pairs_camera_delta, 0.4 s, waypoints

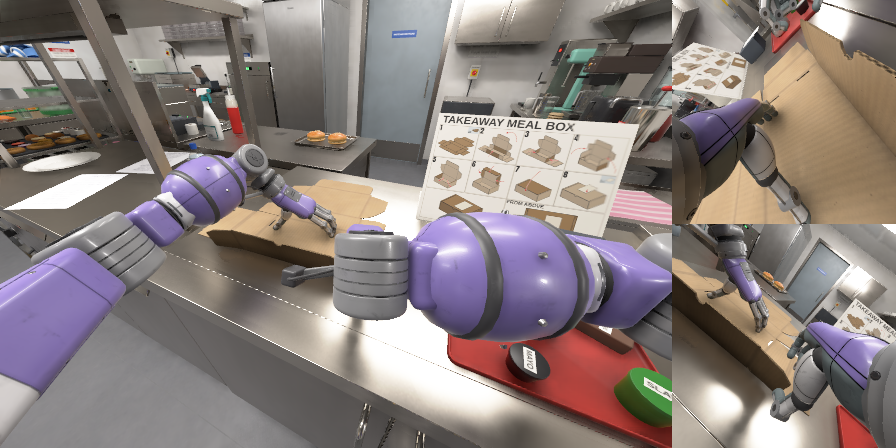R 40 82 424, 4 62 78, 14 -78 61, 34, tips 15 12 111, 16 79 109, 6 44 74, -10 40 66. L -86 23 610, 5 70 71, -98 -9 16, 96, tips 15 32 111, 21 -124 112, 4 -125 114, -13 -125 110. Base. Head 13 36. Camera 1272, 0 -81 -58

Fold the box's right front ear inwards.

R: position x=+2 y=+15 z=+18 rotation rx=+0.0 ry=+0.0 rz=+0.0 grip=-10 thumb thumb_x=+2 thumb_y=+8 thumb_z=-5 index index_x=+1 index_y=-6 index_z=-2 middle middle_x=+0 middle_y=+0 middle_z=+0 ring ring_x=+0 ring_y=+0 ring_z=+0 | L: position x=-1 y=+9 z=+7 rotation rx=-0.7 ry=+0.3 rz=-0.2 thumb thumb_x=+2 thumb_y=-5 thumb_z=+3 index index_x=+1 index_y=+1 index_z=+0 middle middle_x=+0 middle_y=+2 middle_z=+1 ring ring_x=+0 ring_y=-1 ring_z=-1 | base forward=+0 left=+0 turn_left=+0.0
